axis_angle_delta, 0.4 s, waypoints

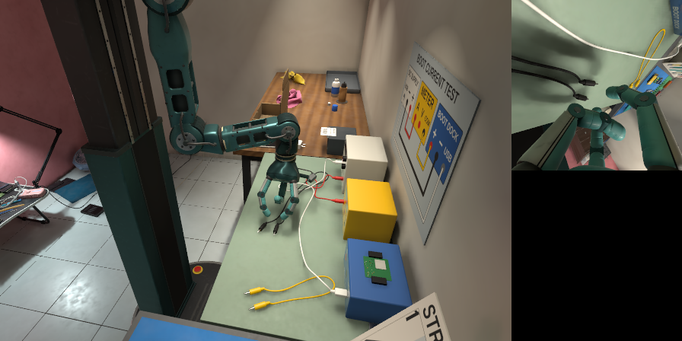R 328 -20 53, -3 -64 -77, -4 -76 64, 37, tips 0 29 106, 22 13 152, -22 13 152. Base. Camera 447 -690 629, -22 81 -54, 97 25 -2

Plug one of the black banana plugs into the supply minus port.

position: 0.4 -0.2 -4.5; rotation: -0.39 0.91 0.17 0.1; thumb: 0.0 0.0 -0.1; index: 0.1 0.0 0.0; middle: -0.1 0.0 0.0
